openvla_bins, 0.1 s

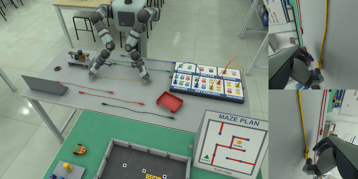R -331 -105 1374, -65 44 63, -16 72 -67, 15, tips 14 20 90, 14 59 92, 5 37 62, -9 34 55. L 111 -68 1306, 73 55 42, 16 -73 67, 14, tips 15 -21 90, 15 -59 91, 6 -37 63, -9 -34 55. Base. Camera 925, -5 -68 -73

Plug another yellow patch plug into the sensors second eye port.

128 131 131 128 128 128 47 128 128 128 128 128 128 128 128 128 128 128 128 128 130 131 128 128 128 46 128 128 128 128 128 128 128 128 128 128 128 128 128 128 128
